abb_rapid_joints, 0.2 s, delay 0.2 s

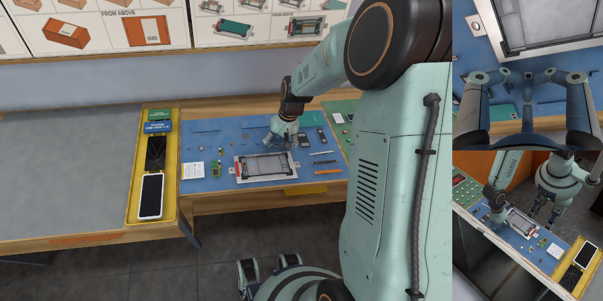R joints 4 31 107 2 34 -55, 458 -31 842, -1 0 -100, 65 76 0, 21, tips 0 -18 133, 16 9 132, -16 9 133. Torso joints 254. Base. Camera 42 203 1488, 53 -6 -85, -10 -99 0
MoveAbsJ [3.8,31.1,106.6,1.5,33.8,-54.6], vmax, fine, tool0;
g_MoveTo 20.6;
Set_thumb [0.0,-18.4,132.6];
Set_index [15.8,9.1,132.2];
Set_middle [-15.9,9.0,132.6];
Set_torso [254.5];
Set_base [0.0,0.0,0.0];

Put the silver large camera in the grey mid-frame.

MoveAbsJ [3.5,32.9,106.3,0.9,32.2,-51.8], vmax, fine, tool0;
Set_index [15.9,9.2,132.1];
Set_middle [-16.0,9.0,132.5];
Set_base [0.1,0.0,0.0];
